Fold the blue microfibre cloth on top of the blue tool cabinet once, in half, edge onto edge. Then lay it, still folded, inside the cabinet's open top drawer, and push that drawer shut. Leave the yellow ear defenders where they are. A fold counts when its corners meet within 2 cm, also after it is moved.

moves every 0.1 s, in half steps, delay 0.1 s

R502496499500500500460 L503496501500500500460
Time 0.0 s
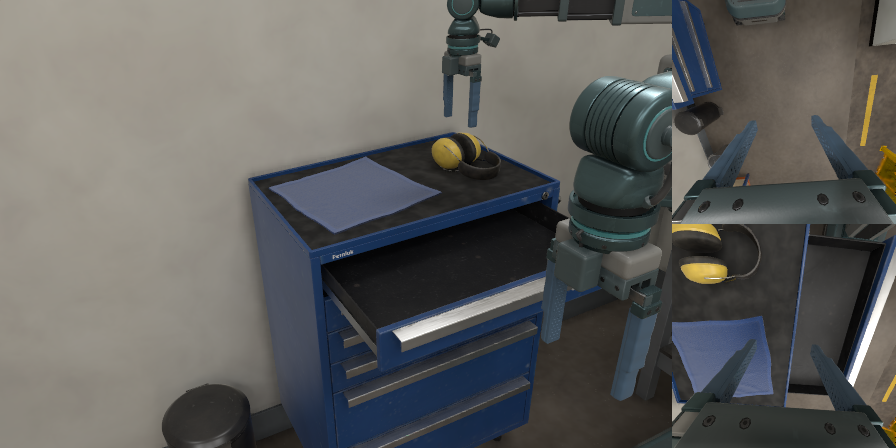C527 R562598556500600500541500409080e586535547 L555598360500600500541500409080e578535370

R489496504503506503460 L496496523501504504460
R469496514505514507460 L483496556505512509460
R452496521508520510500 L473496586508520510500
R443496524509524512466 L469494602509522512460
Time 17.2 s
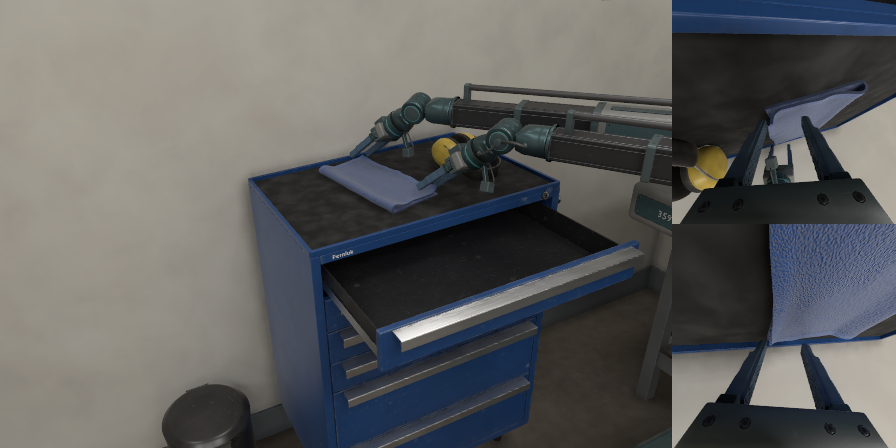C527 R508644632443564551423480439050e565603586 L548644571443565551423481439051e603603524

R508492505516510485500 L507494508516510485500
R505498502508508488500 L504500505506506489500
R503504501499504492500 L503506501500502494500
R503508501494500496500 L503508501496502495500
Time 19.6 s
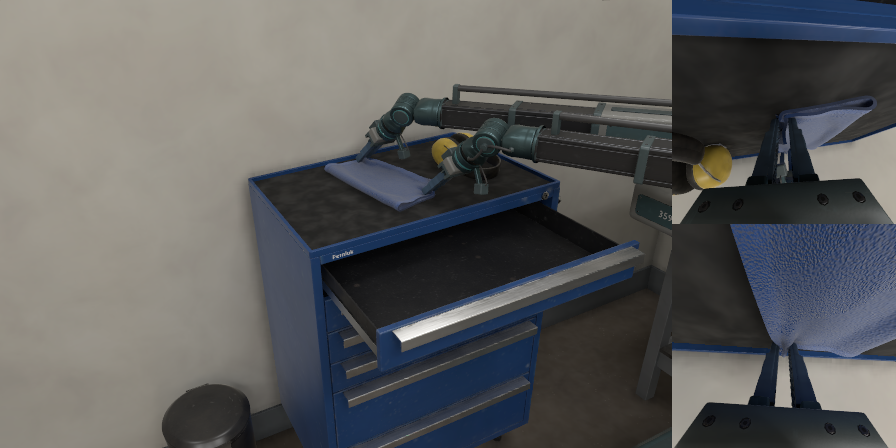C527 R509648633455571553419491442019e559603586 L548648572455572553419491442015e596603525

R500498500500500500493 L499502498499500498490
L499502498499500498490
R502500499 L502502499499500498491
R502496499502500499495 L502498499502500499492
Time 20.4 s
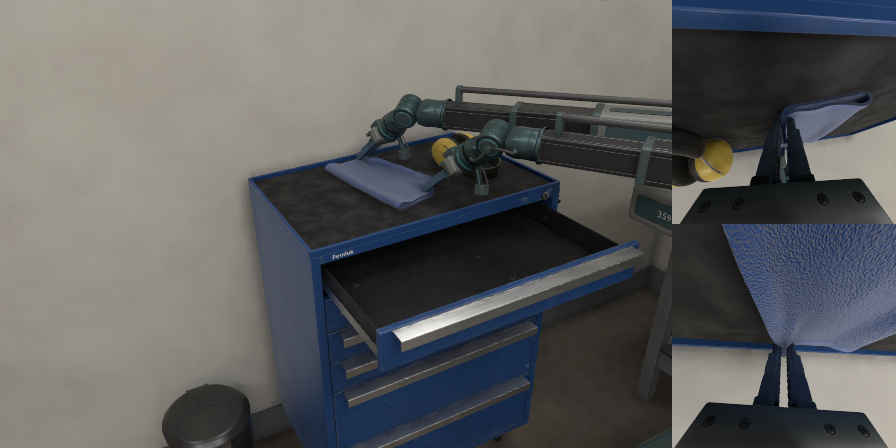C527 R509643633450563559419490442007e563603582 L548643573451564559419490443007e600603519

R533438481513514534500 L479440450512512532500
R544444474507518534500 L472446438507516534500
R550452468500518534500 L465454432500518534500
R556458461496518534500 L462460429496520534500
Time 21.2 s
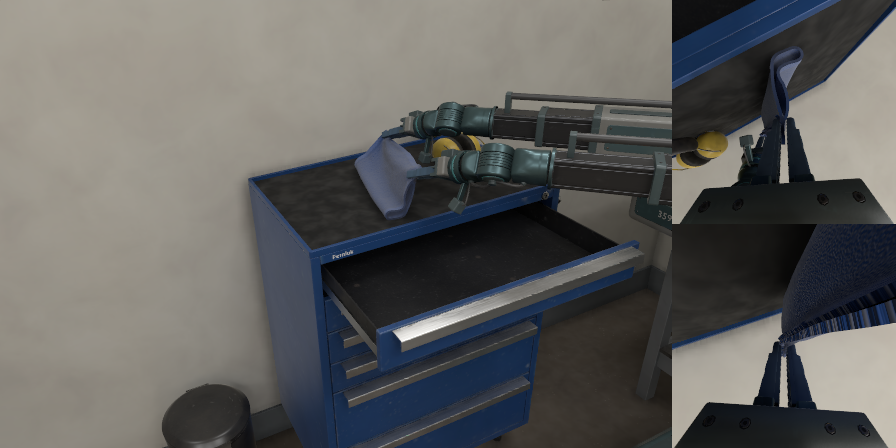C527 R529625618444536575420453463007e588603557 L533626546445536575420453463007e589603487

R565476425489518532500 L456476431491518531500
R562478422490518530500 L459478434489518532500
R557482420490520525500 L462482442488516530500
R556484418492520523500 L465484447487514528500
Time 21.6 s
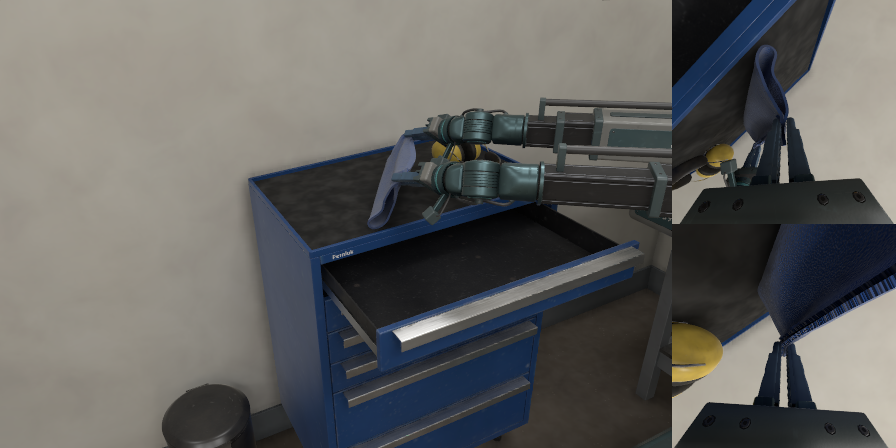C527 R541622604447530579428436475007e598603545 L524622534447530580427436476007e581603476

R553486415495522519500 L466486451489514528500
R553488415496524517500 L467488455489514526500
R552488413497526514500 L469490458489512526500
R551490411497526514500 L472490461490512525500
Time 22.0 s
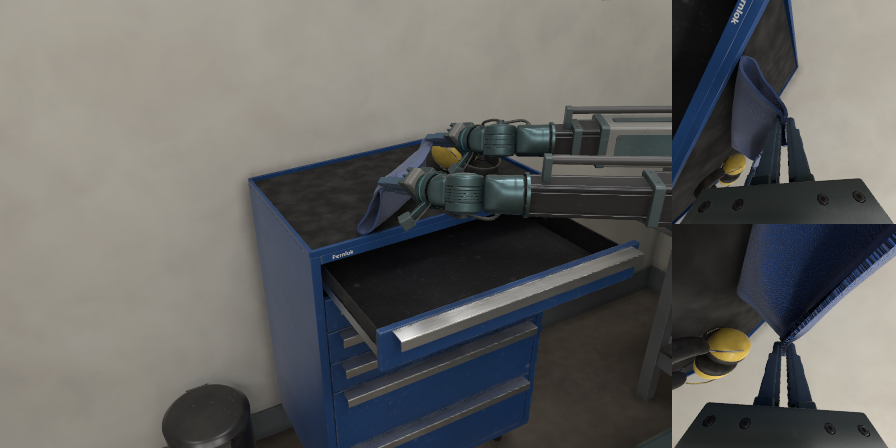C527 R552619585456526586435425489007e604603527 L516620523451526583440421489007e572603466

R549492410495522515500 L477490462490512523500
R546496409494520517500 L477494464490512523500
R544496410494518517500 L481494467488512524500
R540498409493516520500 L482496470488512524500
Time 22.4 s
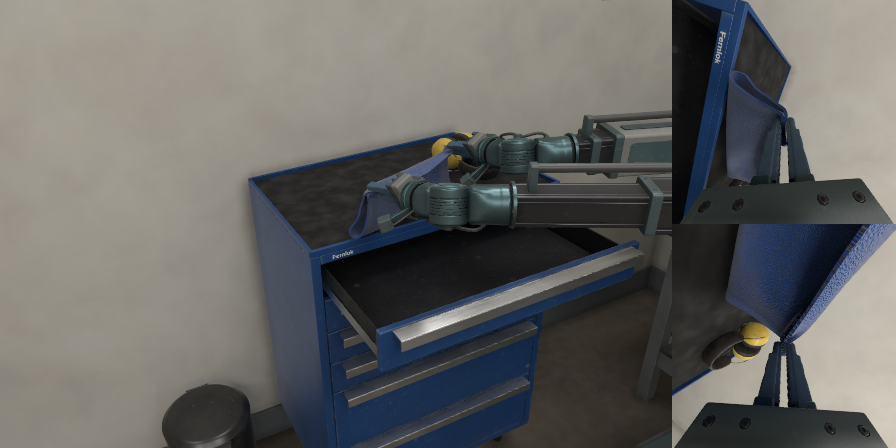C527 R562618563468524592445417503007e608603505 L510619515455525586456410503007e562603456

R539498406492514523500 L485496472489512521500
R535498407492512523500 L485496473491510521500
R527500421493510520500 L489496478492508518500
R519500439493508516500 L494496485492506514500
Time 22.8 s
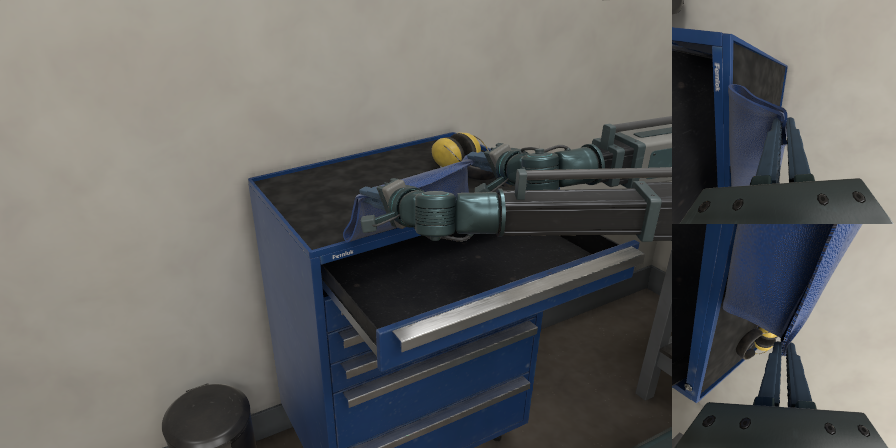C527 R569618544472524593460409511007e612603490 L506618509458524588472405513007e557603451

R512500465497506508500 L497496493497504508500
L499496496
hold
hold
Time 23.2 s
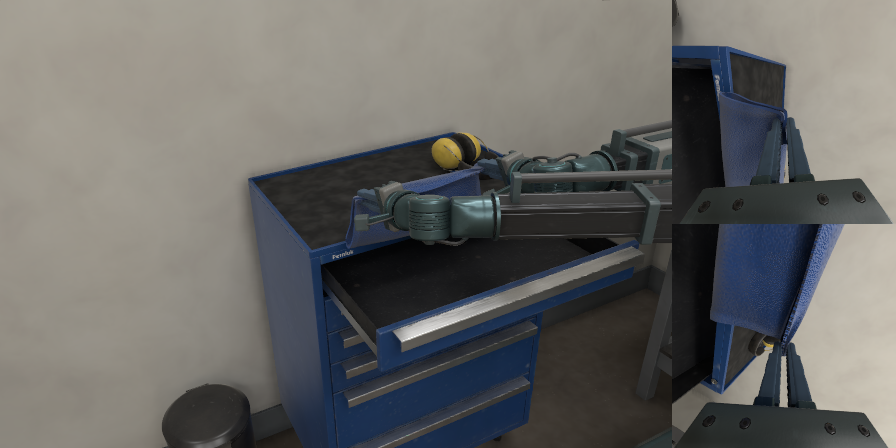C527 R571618537474524593465407514007e612603487 L506618508460524588477404516007e555603450

hold
R503498501
hold
hold
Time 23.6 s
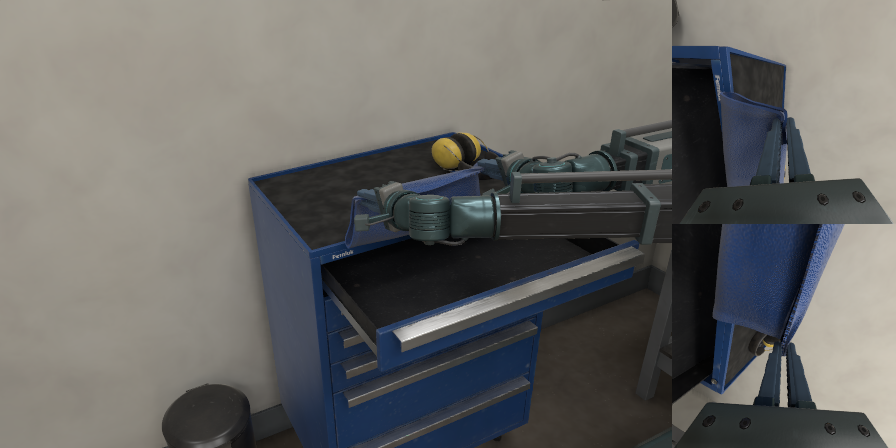C527 R571618537474524593465407514007e612603486 L506618508460524588477404516007e555603450

hold
hold
hold
hold
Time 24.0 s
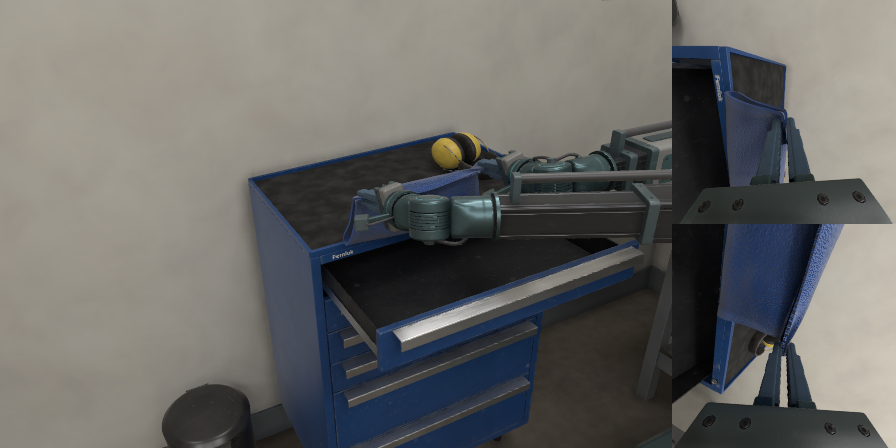C527 R571618537474524594465407514007e612603486 L506618508460524588477404516007e555603450

hold
hold
hold
hold
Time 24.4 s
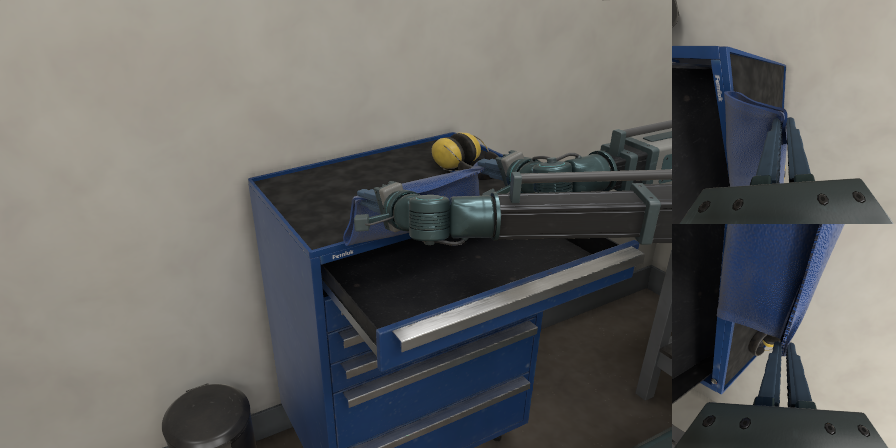C527 R571618537474524594465407514007e612603486 L506618508460524588477404516007e555603450

hold
hold
hold
hold
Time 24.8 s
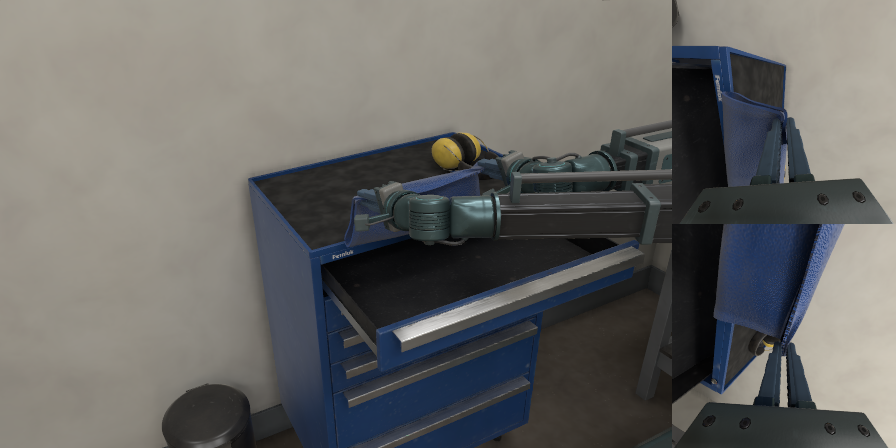C527 R571618537474524594465407514007e612603486 L506618508460524588477404516007e555603450

hold
R503502501 L500500500
R503510501e499512503 L500508500e501512502
R503520501e499520503 L500516500e501520502
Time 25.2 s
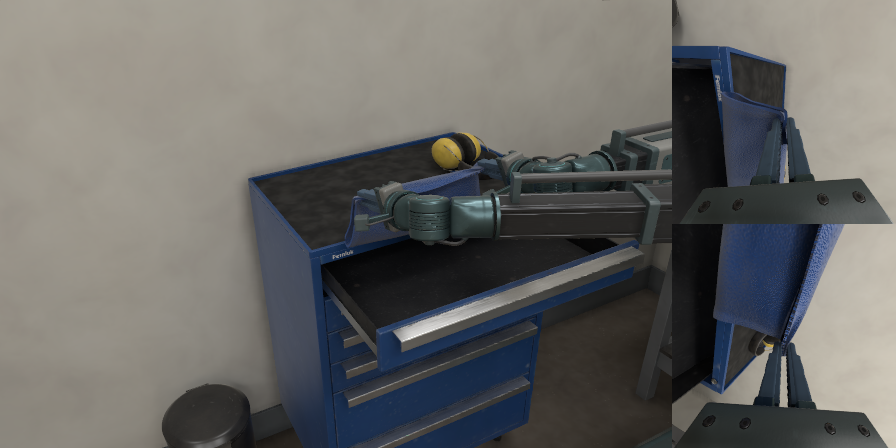C527 R571618537474524594465407514007e612603486 L506619508460524588477404516007e555603450

R503518501e499518503 L502516499e501518502
hold
hold
hold
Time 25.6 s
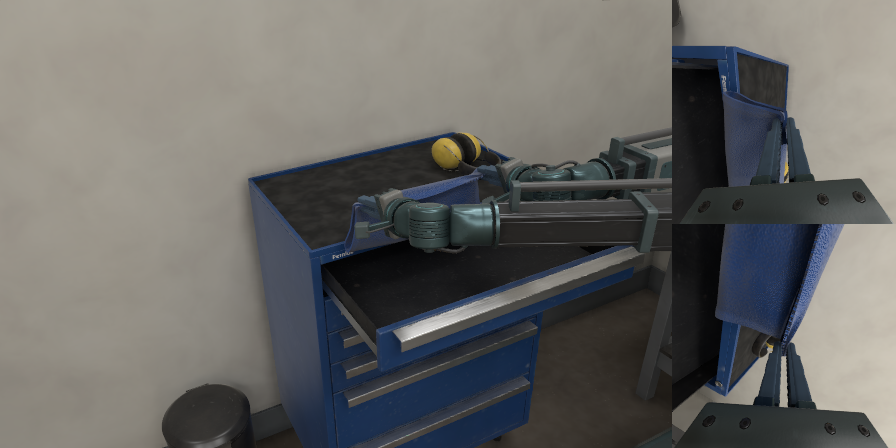C527 R571622537474524594465407514007e612606486 L506622508460524588477404516007e556606450

hold
hold
hold
L500496500
